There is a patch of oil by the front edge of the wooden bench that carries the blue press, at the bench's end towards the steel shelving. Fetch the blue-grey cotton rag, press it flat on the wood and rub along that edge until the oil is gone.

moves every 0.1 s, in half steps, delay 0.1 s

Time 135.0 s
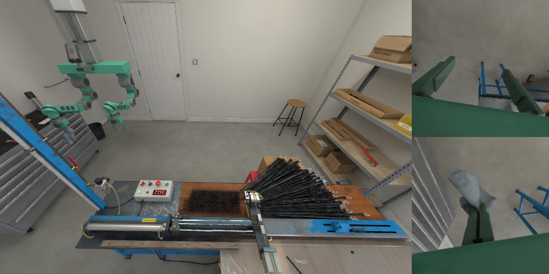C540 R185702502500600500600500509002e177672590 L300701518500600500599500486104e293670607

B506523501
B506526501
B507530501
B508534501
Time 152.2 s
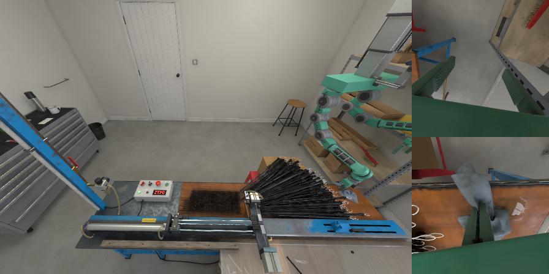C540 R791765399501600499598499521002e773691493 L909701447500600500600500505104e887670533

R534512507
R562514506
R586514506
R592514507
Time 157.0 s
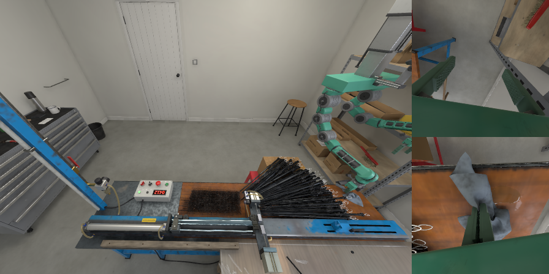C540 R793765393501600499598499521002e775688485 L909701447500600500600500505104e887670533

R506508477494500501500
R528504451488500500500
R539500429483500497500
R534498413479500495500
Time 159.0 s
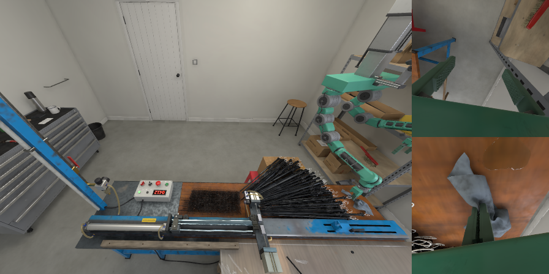C540 R795765380503599487598500521002e776685479 L909701447500600500600500505104e887670533

R478518589519500503500
R480518576517500503500
R486518563515500504500
R509518543
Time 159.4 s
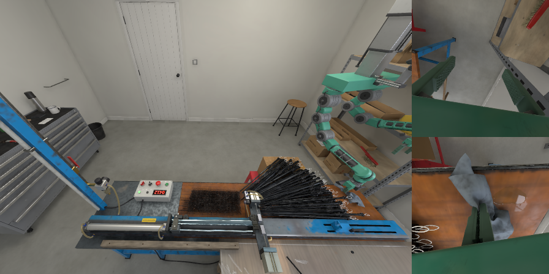C540 R791765394501600497598500521002e774689488 L909701446500600500600500505104e887670533

R535518529
R564518522
R586518520
R596518517
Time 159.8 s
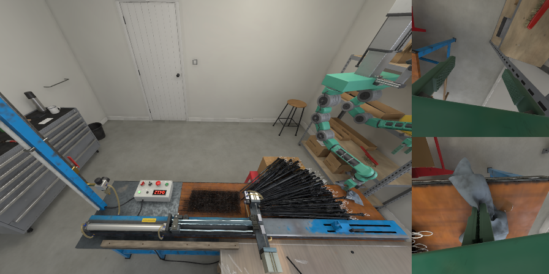C540 R801765398499600499598501521002e777689490 L909701446500600500600500505104e887670533

R593518513
R579518509
R557518511
R516518513
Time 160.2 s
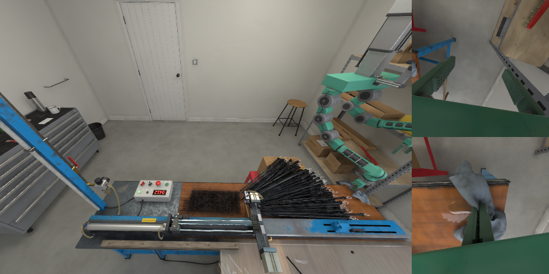C540 R815765398499600499598501521002e781687487 L909701446500600500600500505104e887670533

R479518518
R441518522
R413518525
R400518519
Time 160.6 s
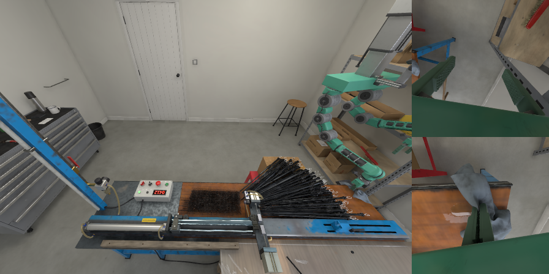C540 R811765400501600499598499521002e780688489 L910701447500600500600500505104e887670533

R403518514
R418518509
R441518510
R480518511
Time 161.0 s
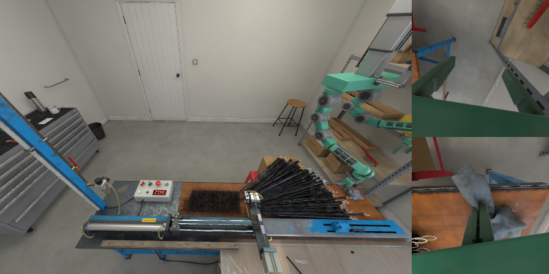C540 R794765401501600499598499521002e774691493 L909701447500600500600500505104e887670533

R519518515
R556518517
R584518520
R598518518
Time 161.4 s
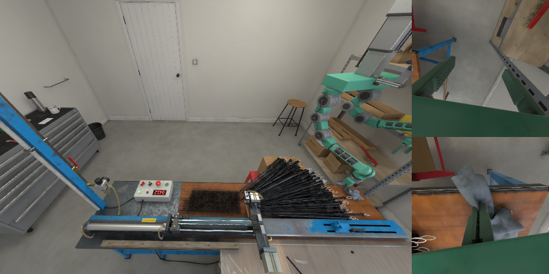C540 R799765402499600499598501521002e775691494 L908702446500600500600500505104e887670533

R596518515
R579518511
R556518509
R518518511
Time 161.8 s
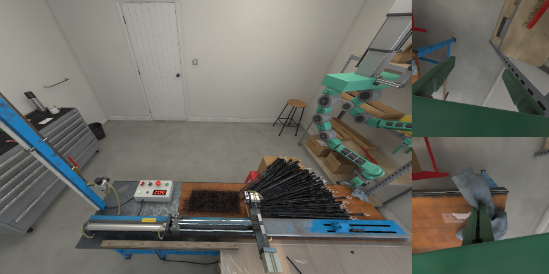C540 R815765402499600499598501521002e780689491 L909701446500600500600500505104e887670533

R478518514
R442518516
R412518517
R399518513
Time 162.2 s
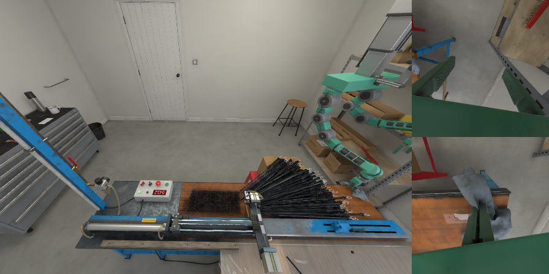C540 R811765403501600499598499521002e779690492 L910701447500600500600500505104e887670533

R402518510
R420518509
R441518510
R479518510
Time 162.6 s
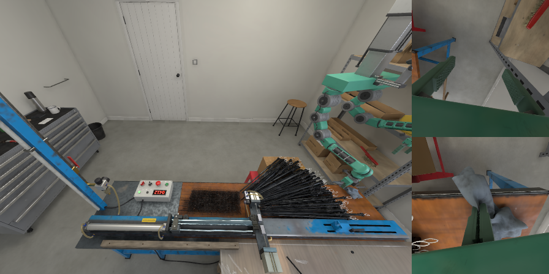C540 R793765404501600499598499521002e773692496 L910701447500600500600500505104e887670533

R520518509
R556518509
R584518508
R599518508
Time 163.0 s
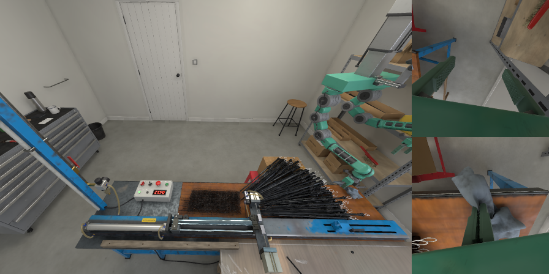C540 R801765403499600499598501521002e776691494 L909701446500600500600500505104e886670533

R595518509
R577518510
R557518511
R518518509
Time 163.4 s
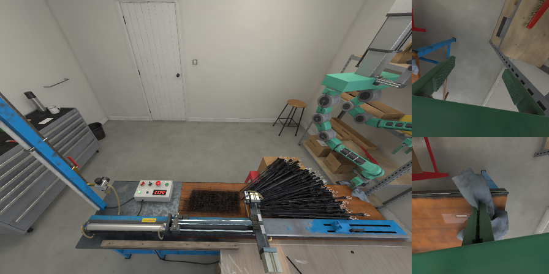C540 R815765403499600499598501521002e780690491 L909701446500600500600500505104e887670533

R479518506
R442518504
R411518501
R397518503
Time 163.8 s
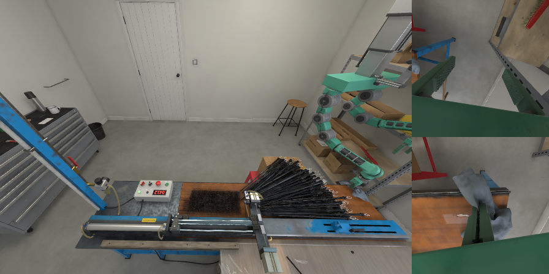C540 R811765402501600499598499521002e779690491 L910701447500600500600500505104e887670533

R402518506
R420518509
R439518510
R461518509
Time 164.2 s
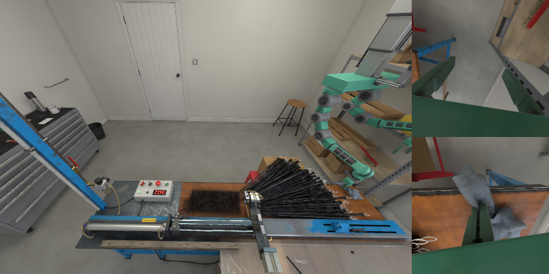C540 R794765402501600499598499521002e774692494 L910701447500600500600500505104e887670533

R479518510
hold
hold
hold
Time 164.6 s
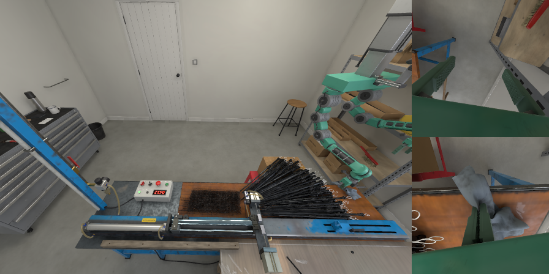C540 R792765402501600499598499521002e773692495 L910701446500600500600500505104e887670533

R509518507
R531518505
R561518500
R589518499
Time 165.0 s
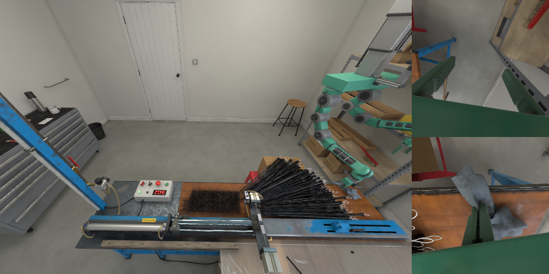C540 R794765401499600499598501521002e774692494 L908702447500600500600500505104e887670533

R600518502
R594518507
R579518509
R557518511
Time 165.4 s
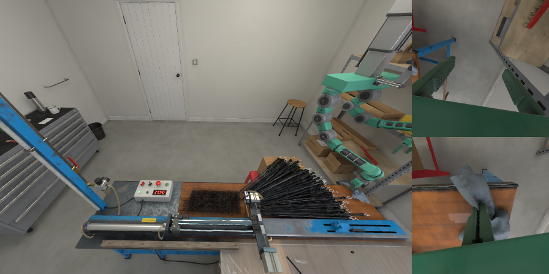C540 R812765400499600499598501521002e780689489 L909701446500600500600500505104e887670533

R517518507
R479518506
R441518502
R411518499
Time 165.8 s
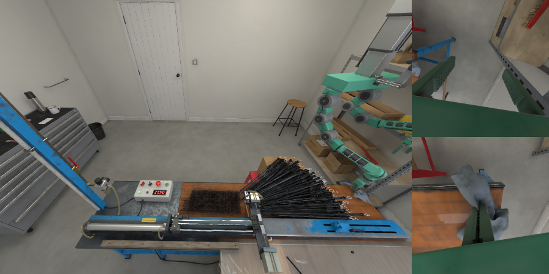C540 R815765400501600499598499521002e781688488 L910701447500600500600500505104e887670533

R397518501
R402518506
R418518509
R441518510
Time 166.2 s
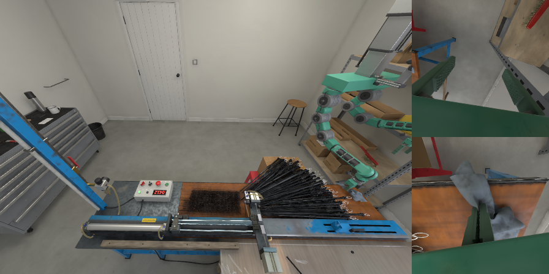C540 R795765398501600499598499521002e774691491 L910701447500600500600500505104e887670533

R479518508
R519518503
R555518499
R585518498
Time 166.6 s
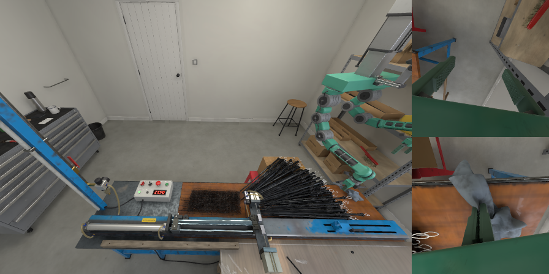C540 R794765398500600499598501521002e774690491 L908702447500600500600500505104e887670533

R598518502
R596518506
R579518509
R557518511
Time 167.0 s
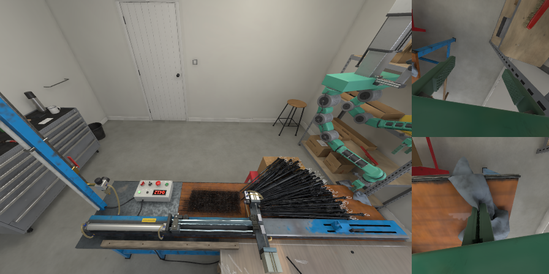C540 R812765396499600499598501521002e780688485 L909701446500600500600500505104e887670533

R516518510
R477518508
R442518506
R412518507
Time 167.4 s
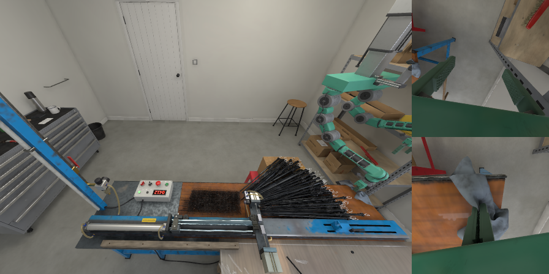C540 R815765396501600499598499521002e782687484 L910701447500600500600500505104e887670533

R398518507
R402518508
R420518509
R440518508
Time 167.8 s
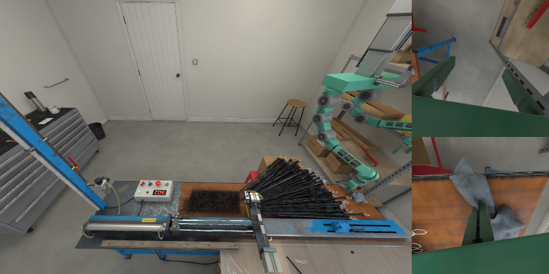C540 R797765396501600499598499521002e776689488 L909701447500600500600500505104e887670533

R473514496498500502500
R499512482494500501500
R520508460490500502500
R531504440488500498500
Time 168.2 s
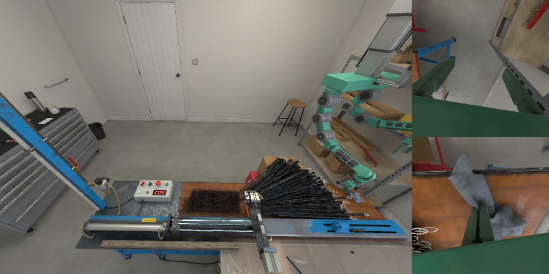C540 R793765394501600497598500521002e774689488 L909702447500600500600500505104e887670533

R532502426485500496500
R525500421483498497500
R515498418481498497500
R511498417481500497500
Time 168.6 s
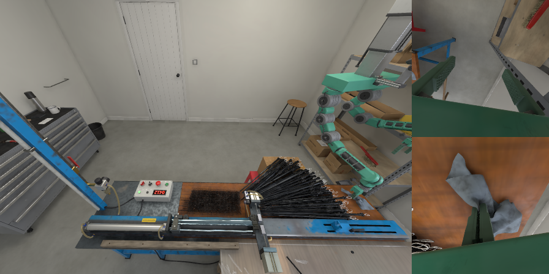C540 R798765379503599487598500522002e777685479 L909701447500600500600500505104e887670533

R506498428483500497500
R505496442488500498500
R504498463492500499500
R502500477496500499500
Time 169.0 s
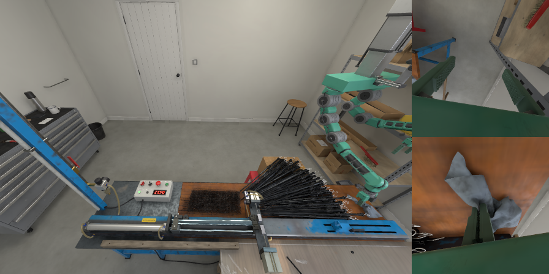C540 R800764365504597478598501521002e778678469 L909701447500600500600500505104e887670533

R500502490498500498500
hold
hold
hold
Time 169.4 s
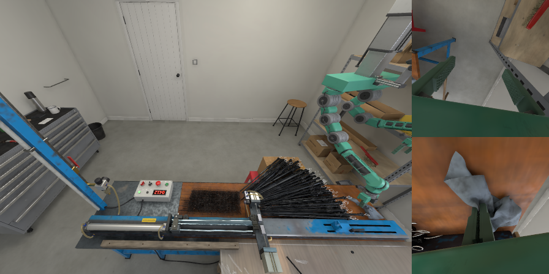C540 R800764363505597476598500521002e779676467 L909701447500600500600500505104e887670533

R500498500500500500516
R500496500500500500534
R500494500
R500494500500500500540
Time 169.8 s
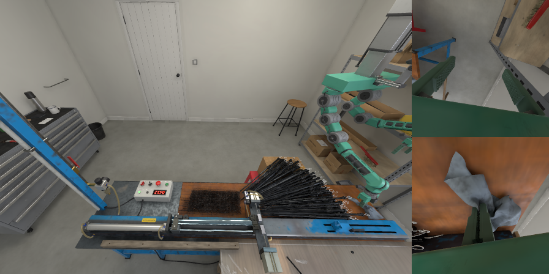C540 R800764363505597476598500521003e778677467 L909701447500600500600500505104e887670533

R500490500500500500540
R500486500500500500538
R500478500
R500468500502500502523
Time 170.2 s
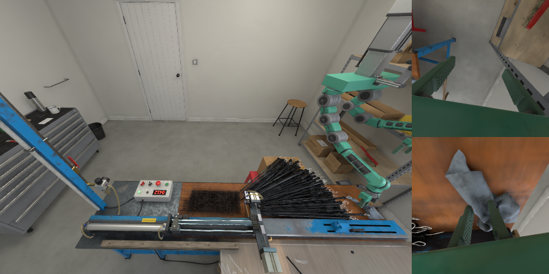C540 R800761363505597476598500521035e778677468 L909701447500600500600500505104e887670533

R500452502506500501500
R499438506509500503508
R495424517511500502500
R493418534511500502503
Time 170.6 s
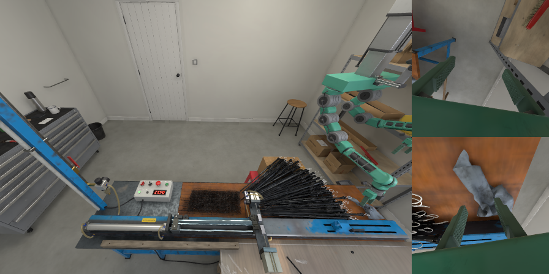C540 R800750364504598480598501521057e778676468 L909701447500600500600500505104e887670533

R490420548511500502500
R488430563512500502504
R486442575512500502500
R483452584512500502503
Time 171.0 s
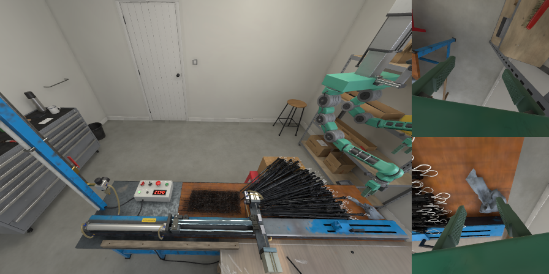C540 R798734375503599487598500521064e777679474 L909701447500600500600500505104e887670533

R483462590515500504500
R482466588515500504500
R484472576511500502500
R486478563509500503503
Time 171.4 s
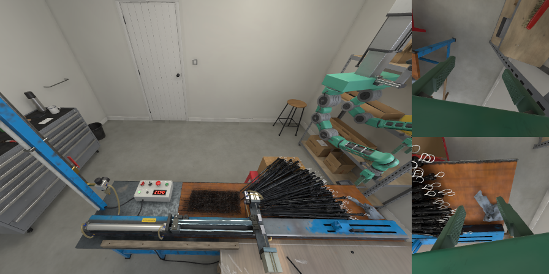C540 R794725393501600495598500521067e775683485 L909701447500600500600500505104e887670533

R490484548508500501500
R493488534506500501500
R497494517e498490511 Le500502500
hold
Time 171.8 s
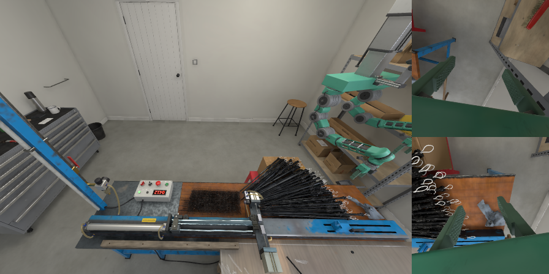C540 R792722402500600499598500521070e774684491 L909701447500600500600500505104e887670533

hold
R500502500
hold
hold
